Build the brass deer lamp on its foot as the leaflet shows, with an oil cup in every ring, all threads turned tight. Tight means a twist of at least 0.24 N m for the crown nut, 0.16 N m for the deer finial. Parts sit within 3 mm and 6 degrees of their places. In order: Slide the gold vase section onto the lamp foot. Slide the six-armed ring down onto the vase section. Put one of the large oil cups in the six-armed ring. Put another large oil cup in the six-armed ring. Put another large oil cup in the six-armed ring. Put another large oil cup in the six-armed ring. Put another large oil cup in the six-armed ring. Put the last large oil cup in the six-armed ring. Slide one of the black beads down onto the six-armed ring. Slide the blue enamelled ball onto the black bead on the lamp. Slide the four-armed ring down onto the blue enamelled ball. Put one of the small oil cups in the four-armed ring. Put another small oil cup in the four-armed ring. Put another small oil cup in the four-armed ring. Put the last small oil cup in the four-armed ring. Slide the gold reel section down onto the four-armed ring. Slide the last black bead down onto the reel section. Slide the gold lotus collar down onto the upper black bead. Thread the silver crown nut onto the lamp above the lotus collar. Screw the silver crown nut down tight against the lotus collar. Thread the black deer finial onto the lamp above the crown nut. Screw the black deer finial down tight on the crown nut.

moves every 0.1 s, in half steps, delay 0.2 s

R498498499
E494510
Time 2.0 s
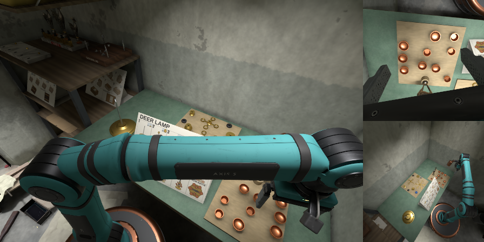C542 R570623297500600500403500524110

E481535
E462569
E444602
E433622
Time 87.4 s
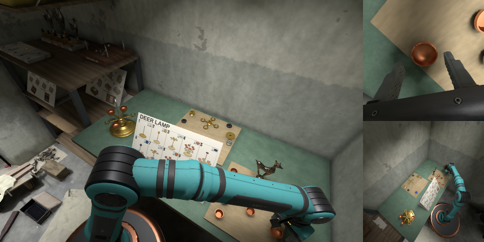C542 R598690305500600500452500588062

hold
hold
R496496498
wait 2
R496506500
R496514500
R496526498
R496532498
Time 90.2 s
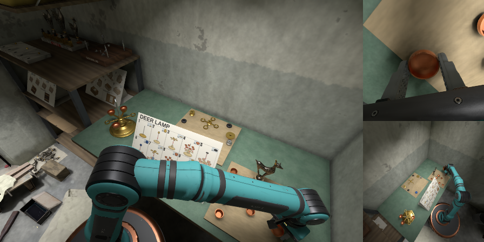C542 R597691306500600500452500588045

R468394583
R462408593
R456418601
R449428605
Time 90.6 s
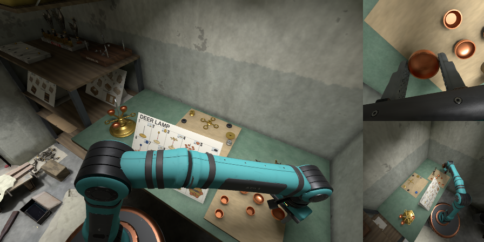C542 R593672318500600500452501588045

R443436608
R438442609502502501500
R433448609
R430456608
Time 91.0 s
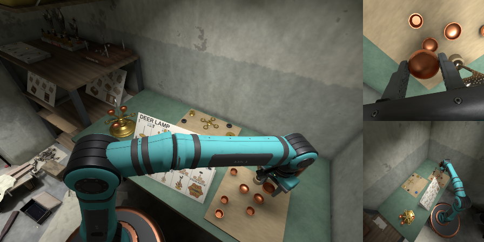C542 R585660337500600499452501588045

R426460608
R422466608
R417468608
R414474606500502500500
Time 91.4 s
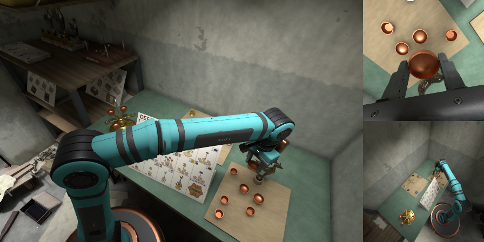C542 R574654353500600500453500588045

R413476603
R409480601
R406482597
R402486595
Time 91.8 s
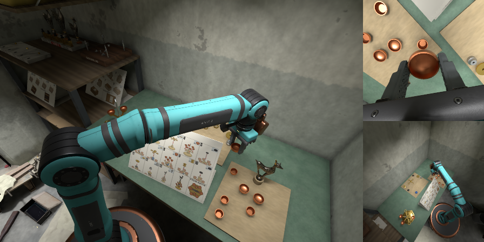C542 R558648375500600499453501588045

R397488593502502501500
R395494592
R393496588
R391498585
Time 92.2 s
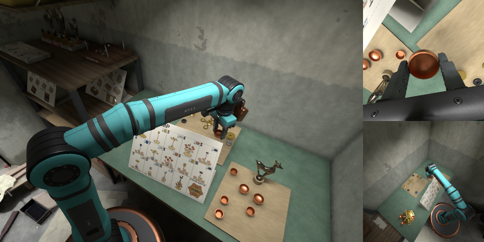C542 R544646389501600499454501589045

R388500582
R385502578502502501500
R383504575
R383506570
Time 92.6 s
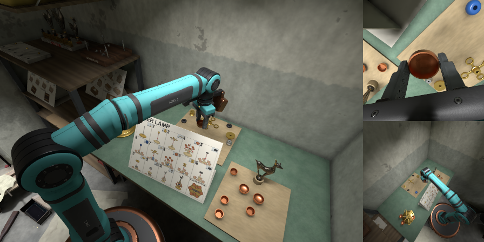C542 R523646407501600499454501589045

R381510567
R378512564
R375516560
R375518558
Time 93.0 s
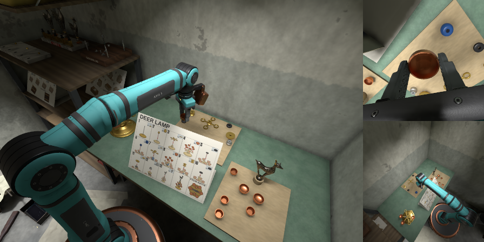C542 R505647418501600499455501589045

R374520555502502501500
R374524550
R372526545
R372528542
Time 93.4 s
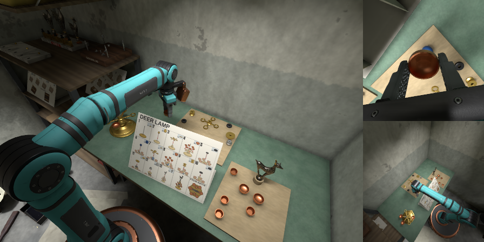C542 R481651429501600500455501589045

R372532537
R372538533
R372544528501502503500
R375550523
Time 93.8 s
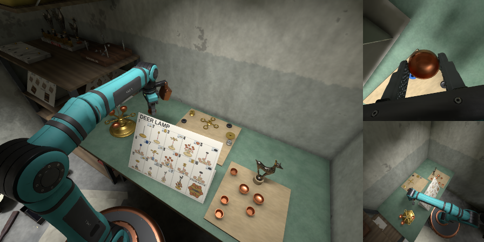C542 R459656437501600500456501590045

R379556519
R396564514
R416566508
R447558503
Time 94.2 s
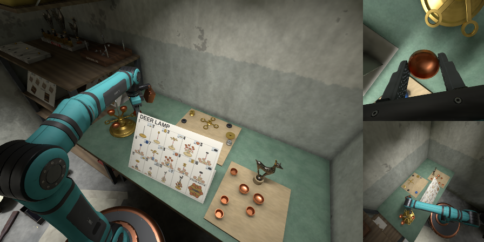C542 R437665441501600500456500590045

R471546499
R489526499
R496512498
hold
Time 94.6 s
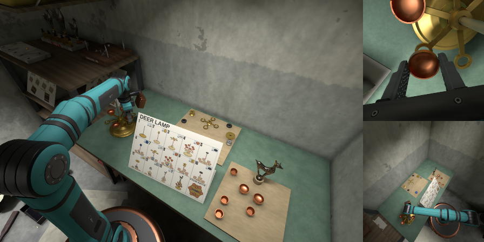C542 R428675442500600500456500590045

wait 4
R501498498
R503498499
hold
hold
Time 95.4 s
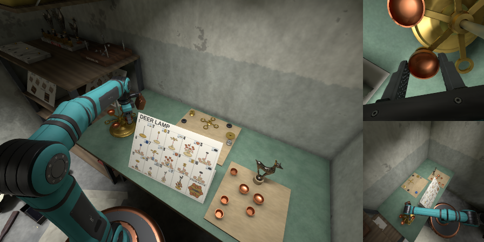C542 R428677442500600500456500590045

hold
R499502497
R499508497
R499514497
R499516497
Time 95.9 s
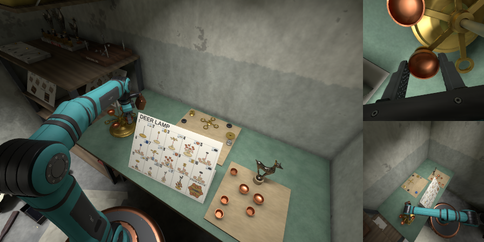C542 R428677442500600500456500590045

R499514497
hold
R501502498
hold
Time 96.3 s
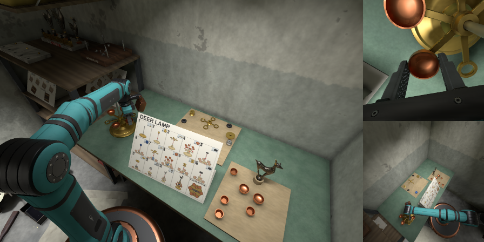C542 R428680442500600500456500590045

hold
R501498498500500500511
hold
hold
hold
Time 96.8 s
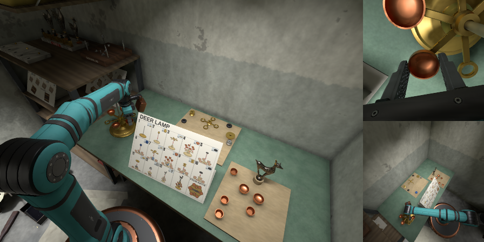C542 R428680442500600500456500590056

R499498497
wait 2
R501490498
R501478498
R501456498
R501432498
R501402498500502500500
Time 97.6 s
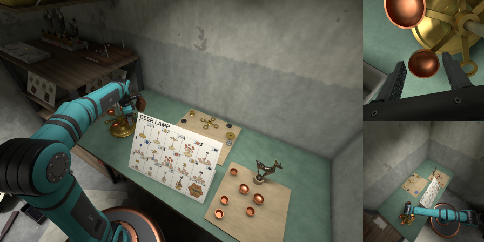C542 R428678442500600500456500590056

R504380495500504500500
R518368491500506500500
R532370484500506500500
R556380475500506500500
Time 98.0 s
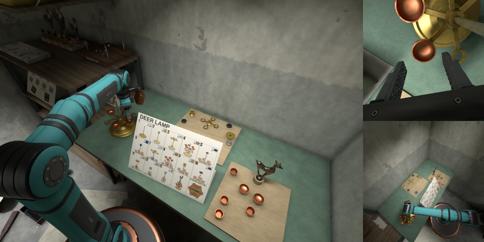C542 R428662442500600500458500591056

R572394467500506500500
R593412458500506500500
R606428452498506499503
R615446446498506499500
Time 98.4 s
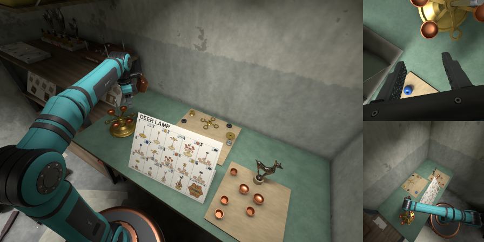C542 R438641437500600500461500592056

R619460445498506499500
R622472441501508498500
R624482440501508498500
R624488437499508497500
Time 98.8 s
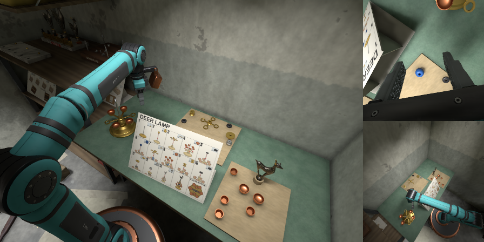C542 R458632429499600500465500594059

R624494438499508497500
R623498436499508497500
R622500435499508497500
R620500433498508499500
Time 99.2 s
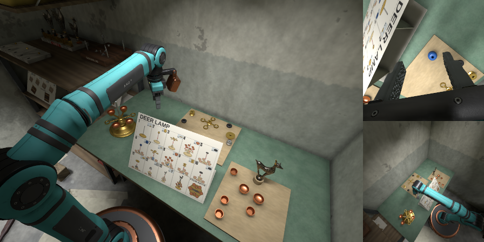C542 R479630418499600500469500595059

R619500431498508499500
R619500428501508498500
R620500427501508498500
R617500425499508498500
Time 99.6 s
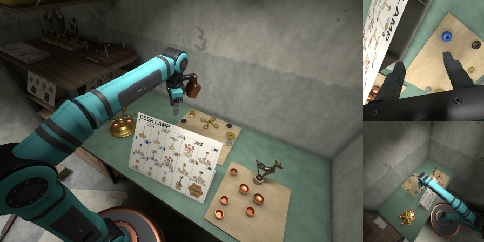C542 R500630407499600500474500597059

R616500424499508498500
R615500422499508498500
R612498418498508498500
R611498417498508498500
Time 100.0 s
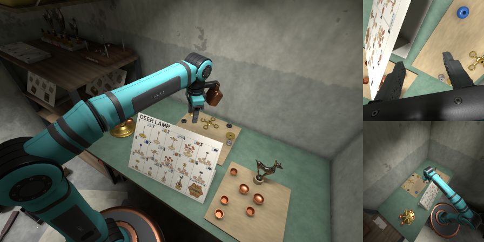C542 R521630394499600500479499598059

R610500418498508498500
R609500416498508498500
R608500415498508500500
R607502412498508500500
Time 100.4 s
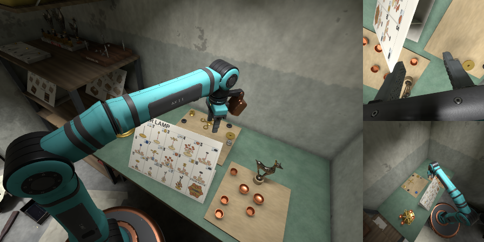C542 R540630380500600500484500599059

R606506410500506500500
R605512411500506498500
R601518412498506498500
R599528411498508498500
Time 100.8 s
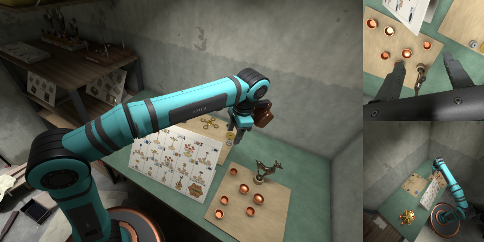C542 R559631365499600501488499599059

R598538412498508500500
R592556416500508500500
R586570422498506498500
R571590435498506498500
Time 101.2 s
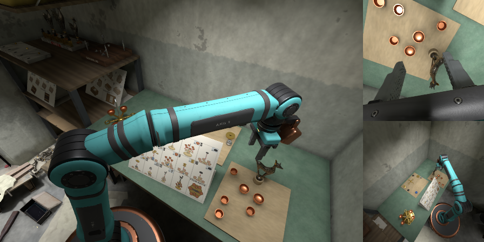C542 R577636350499600500493500600059

R557604445498506498500
R538620462500506498500
R523628475500506498500
R510632488
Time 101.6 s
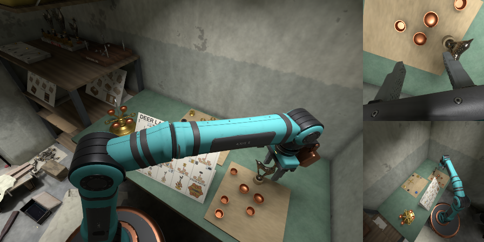C542 R589652339499600500497500600059

R504632494500504500500
R498622498500504500500
R496604498
R496578500
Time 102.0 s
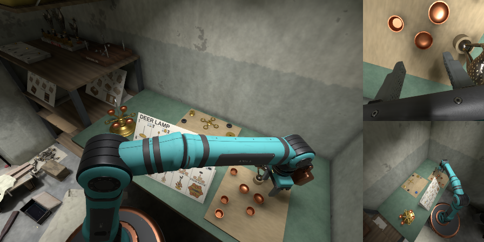C542 R592675337500600500499500600059

R498554500
R498528500
hold
R498498498
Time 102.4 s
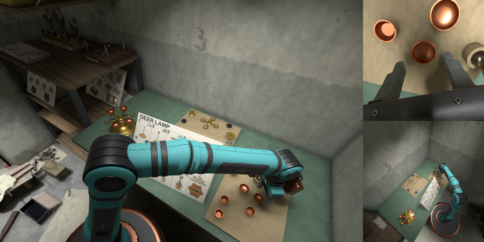C542 R591689337500600500500500600059

hold
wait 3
R496496500
hold
hold
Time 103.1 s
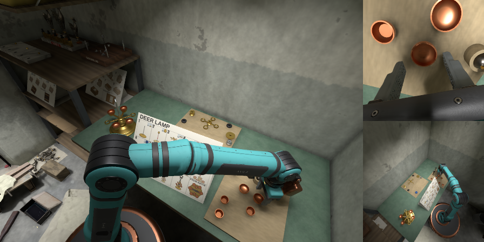C542 R591690337500600500500500600059

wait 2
R498504498
R498514498
R496526498
R496532500
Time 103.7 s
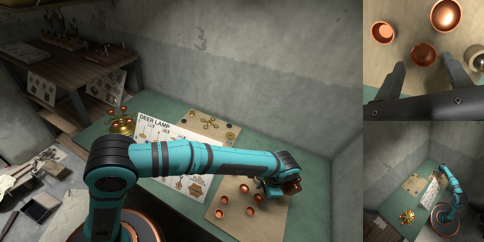C542 R591690337500600500500500600059

R496532500
R498526500
R498516498
R498508498
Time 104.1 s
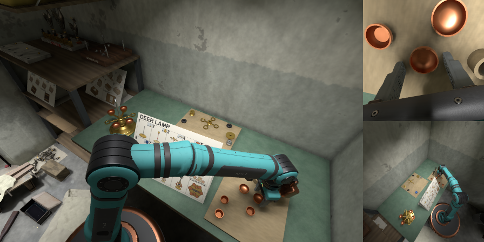C542 R591696337500600500500500600059

R498502498
hold
R498498498500500500474
hold
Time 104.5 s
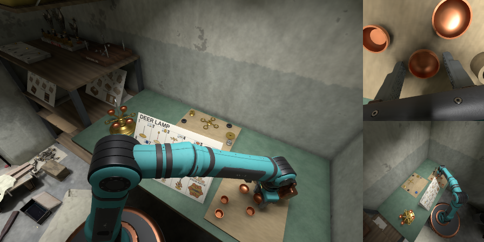C542 R591698337500600500500500600059

hold
hold
hold
hold
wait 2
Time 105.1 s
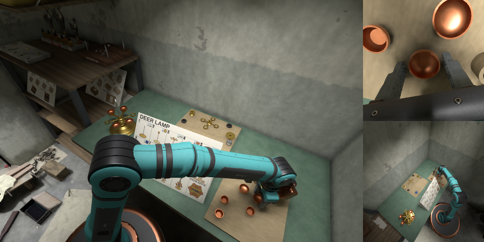C542 R591698337500600500500500600045

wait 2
R498488500
R498476500
R498450500
R498426498
R498396498
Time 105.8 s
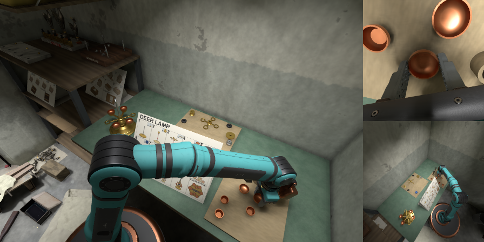C542 R591696337500600500500500600045

R498376498500502500500
R498364500
R496360500500504500500
R494358502
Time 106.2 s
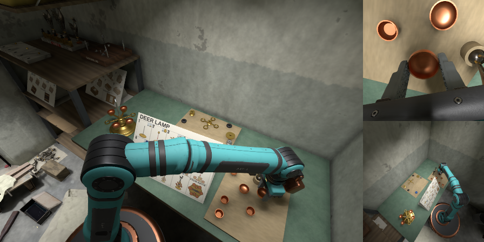C542 R591682337500600500501500600045

R488360504
R474364511500502500500
R457372521
R433386532500504500500
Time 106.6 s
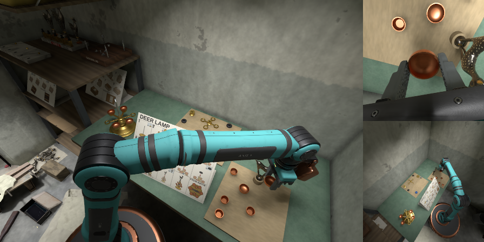C542 R590655338500600500503500600045

R415400543500504500500
R400420550
R392436555500504500500
R385454560
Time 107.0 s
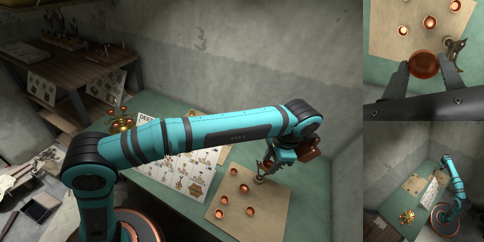C542 R579635344501600500505500600045

R381464562500504502500
R377476562502504502500
R376484562
R376492563502504500500
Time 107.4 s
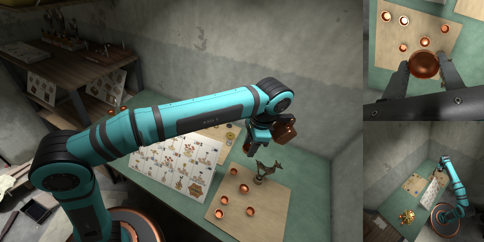C542 R559627355500600499507501600045

R375496564500504500500
R377498564
R375498565500504502500
R375498564502504502500
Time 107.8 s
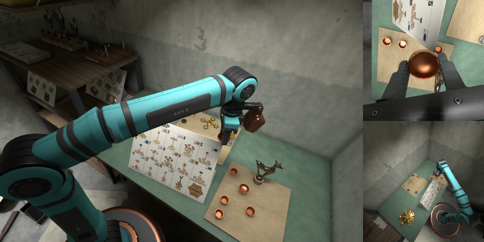C542 R538626366501600499509501600045

R376498564502504502500
R376498563502504502500
R376498564
R375498565500504502500
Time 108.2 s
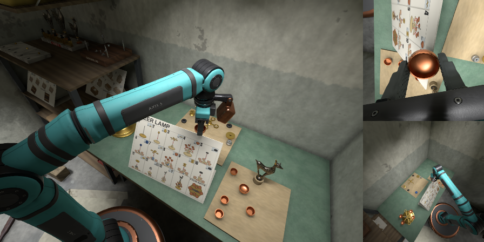C542 R519626376500600499511501599045

R375498566502504500500
R375498566502504500500
R376498565502504502500
R378498564500504502500
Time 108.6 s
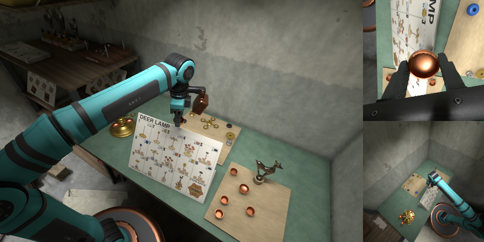C542 R495626389501600499514501599045

R378498564500504502500
R376498564502504502500
R377500564502504502500
R377500565502504502500
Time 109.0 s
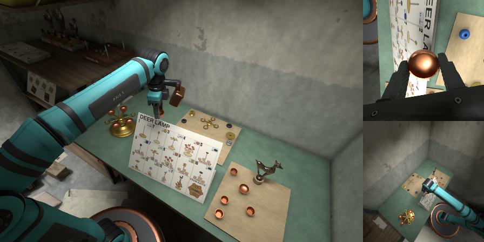C542 R473626400501600499516501599045

R377500566500504502500
R376498567500504502500
R376498566500504502500
R376500567
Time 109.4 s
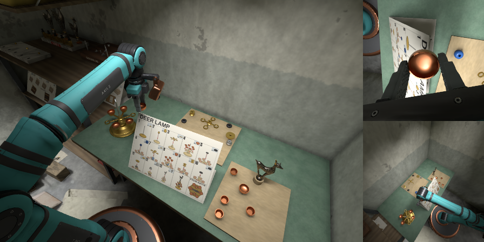C542 R452626411501600499519500598045

R376506565500504502500
R377512566
R379518564500504502500
R381530565
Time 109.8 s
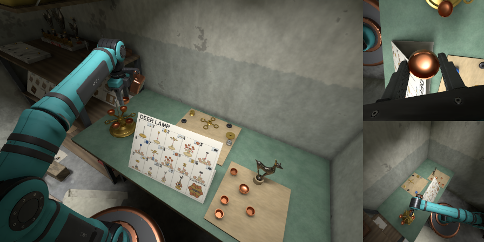C542 R433627422501600499520500598045

R385542562503504503500
R390560558
R399576552500504502500
R416596545
